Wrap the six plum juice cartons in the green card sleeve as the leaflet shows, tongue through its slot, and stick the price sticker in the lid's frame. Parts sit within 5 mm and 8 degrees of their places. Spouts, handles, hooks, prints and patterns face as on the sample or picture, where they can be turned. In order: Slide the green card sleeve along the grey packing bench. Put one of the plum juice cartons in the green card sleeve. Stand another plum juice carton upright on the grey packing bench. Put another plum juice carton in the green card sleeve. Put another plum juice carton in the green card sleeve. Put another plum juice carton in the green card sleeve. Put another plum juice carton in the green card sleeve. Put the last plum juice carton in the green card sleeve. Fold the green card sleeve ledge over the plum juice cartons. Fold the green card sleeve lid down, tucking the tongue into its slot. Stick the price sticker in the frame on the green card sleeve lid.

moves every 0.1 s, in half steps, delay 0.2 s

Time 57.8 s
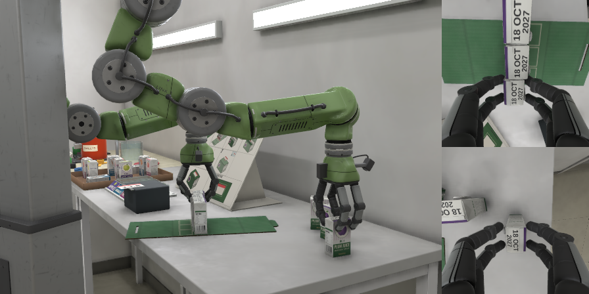C508 R563581520500600500537500407036t518473647i518526647m482526647r482474647e487516503 L483580591500600500400500492029t518520646i518475647m482475646r482524646e410526565

Rt500502499i500498499r500501500 Lt500502500i500498500m500498500r500502500
Rt500506498i500493498m500493498r500505498 Lt500502500i500498500m500497500r500502500
Rt500508498i500490497m500490497r500507498 Lt500508500i500495500m500494500r500506500
Lt500509500m500496500r500506500
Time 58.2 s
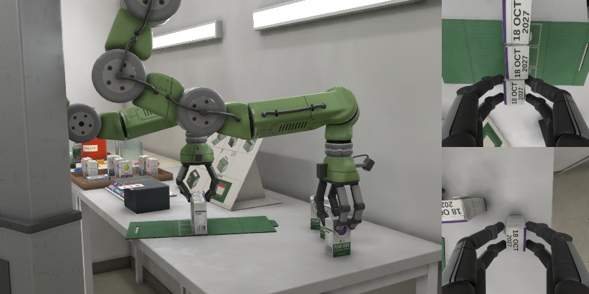C508 R563580520500600500537500407034t519475647i518525647m482524647r482477647e487516503 L483580590500600500400500492033t518522647i518473647m482474647r482526646e410526565

Rr500507498 Lt500507500i500498500m500498500r500504500
Lr500501500
Lr500499501
hold
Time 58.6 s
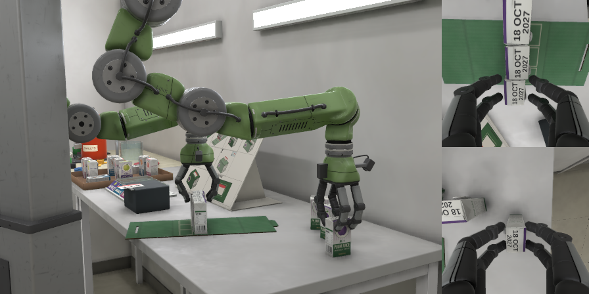C508 R563581520500600500537500407032t519476647i518523646m482523647r482478646e488516503 L483580590500600500400500492045t518531647i518469647m482469647r482531646e410526565

Lr500499500
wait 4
R496496501 L496498501
hold
hold
hold
R496486499 L496484499
R498472502 L494466501
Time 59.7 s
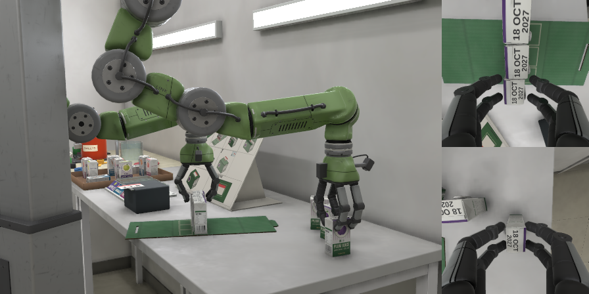C508 R563580520500600500537500407032t519476647i518523646m482523647r482478646e487516503 L482580591500600500400500492045t518531647i518469647m482469647r482530646e410526565

R501444518500494498500 L488450512500496500500
R505418538500488498500 L475444529500490500500
R508402551499484496500 L456446555500480500500
R507398560499480496500e525466522 L438452579500470500500
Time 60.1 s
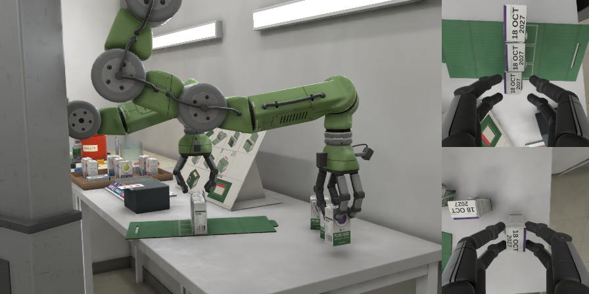C508 R564572523501600500540500408032t519476647i518523646m482523647r482478646e488514504 L481572592500600500401500490045t518531647i518469647m482469647r482530646e410524565

R497410568499478496500e521476524 L428462591500466500500
R484428574499478496500 L426470594500466502500
R461460583499476496500e492494524 L426482594500468502500
R444480592499474496500e480508522 L424492594502466502500
